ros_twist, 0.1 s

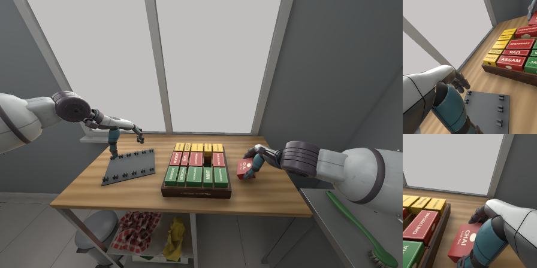R 665 -191 978, 16 38 -91, 97 -25 6, 85, tips 22 6 154, 30 111 155, 6 112 154. L 699 351 1050, 0 1 -100, -86 50 1, 104, tips 21 5 153, 30 -120 154, 6 -120 154. Base. Head 2 32. Camera 222 3 1424, 85 3 -53, 3 -100 0

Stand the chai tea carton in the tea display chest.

right_twist: {linear: {x: 0.001, y: 0.002, z: 0.013}, angular: {x: -0.74, y: 0.11, z: 0.12}}
right_gripper: {position: 0.070}
right_thumb: {thumb_x: 0.000, thumb_y: 0.000, thumb_z: 0.000}
right_index: {index_x: 0.000, index_y: 0.000, index_z: 0.000}
right_middle: {middle_x: 0.000, middle_y: 0.000, middle_z: 0.000}
left_twist: {linear: {x: 0.000, y: 0.000, z: 0.000}, angular: {x: 0.00, y: 0.00, z: 0.00}}
left_gripper: {position: 0.104}
left_thumb: {thumb_x: 0.000, thumb_y: 0.000, thumb_z: 0.000}
left_index: {index_x: 0.000, index_y: 0.000, index_z: 0.000}
left_middle: {middle_x: 0.000, middle_y: 0.000, middle_z: 0.000}
cmd_vel: {linear: {x: 0.000, y: 0.000}, angular: {z: 0.00}}
head: {pan: 0.00, tilt: 0.00}
